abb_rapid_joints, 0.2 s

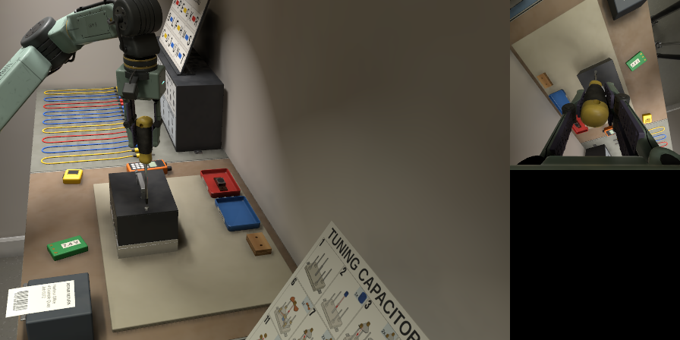R joints -54 117 60 107 -123 -108 -130, 609 -52 297, 4 4 -100, -91 41 -2, 32. Torso joints 618. Base. Camera 473 -1078 750, 31 84 -45, 95 -31 7
MoveAbsJ [-54.2,117.1,60.0,106.7,-123.2,-108.1,-130.4], vmax, fine, tool0;
g_MoveTo 31.7;
Set_torso [617.6];
Set_base [0.0,0.0,0.0];

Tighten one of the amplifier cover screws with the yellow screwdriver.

MoveAbsJ [-52.4,113.9,58.4,107.6,-121.2,-110.2,-116.3], vmax, fine, tool0;
g_MoveTo 22.8;
Set_base [0.2,0.0,0.0];
